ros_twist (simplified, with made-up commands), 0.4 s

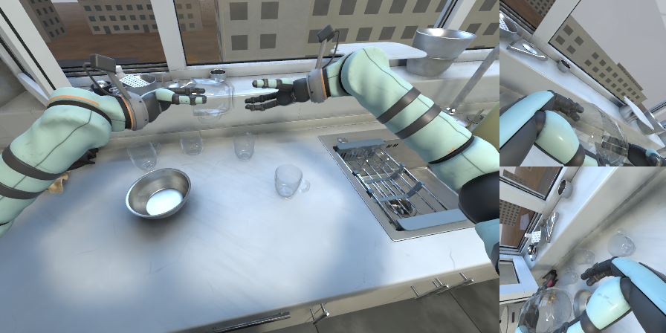R 610 -7 288, -21 98 6, 63 18 -75, 76, tips 13 -5 104, 18 84 105, 4 83 105. L 591 102 293, 20 -98 -6, -94 -21 26, 70, tips 12 0 105, 17 -86 105, 3 -79 106. Base. Head 0 32. Camera 197 1 474, 72 0 -70, 0 -100 0

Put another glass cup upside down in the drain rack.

right_twist: {linear: {x: -0.021, y: 0.079, z: -0.006}, angular: {x: 0.10, y: -0.02, z: -0.12}}
right_gripper: {position: 0.076}
right_thumb: {thumb_x: 0.000, thumb_y: 0.000, thumb_z: 0.000}
right_index: {index_x: 0.000, index_y: 0.000, index_z: 0.000}
right_middle: {middle_x: 0.000, middle_y: 0.000, middle_z: 0.000}
left_twist: {linear: {x: 0.000, y: -0.001, z: 0.000}, angular: {x: 0.00, y: 0.00, z: 0.00}}
left_gripper: {position: 0.055}
left_thumb: {thumb_x: 0.000, thumb_y: 0.000, thumb_z: 0.000}
left_index: {index_x: 0.000, index_y: 0.000, index_z: 0.000}
left_middle: {middle_x: 0.000, middle_y: 0.000, middle_z: 0.000}
cmd_vel: {linear: {x: 0.000, y: 0.000}, angular: {z: 0.000}}
head: {pan: 0.00, tilt: 0.00}
